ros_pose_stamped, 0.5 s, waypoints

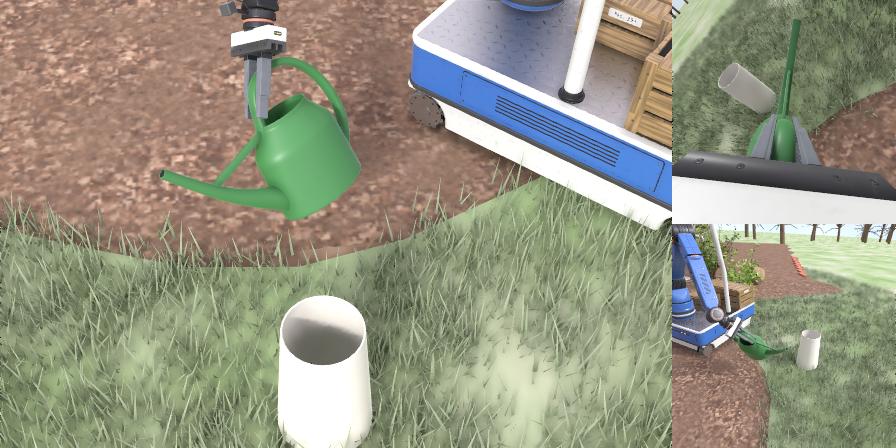R 438 781 380, -44 61 -66, 83 -1 -56, 26. Camera -523 1774 1618, 40 -52 -76, -80 -61 0
pose: {position: {x: 0.4384, y: 0.7814, z: 0.3803}, orientation: {x: -0.711, y: -0.570, z: -0.024, w: 0.412}}
gripper: {position: 0.0259}

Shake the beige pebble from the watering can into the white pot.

pose: {position: {x: 0.3191, y: 0.8313, z: 0.4060}, orientation: {x: -0.712, y: -0.493, z: 0.072, w: 0.495}}
gripper: {position: 0.0000}
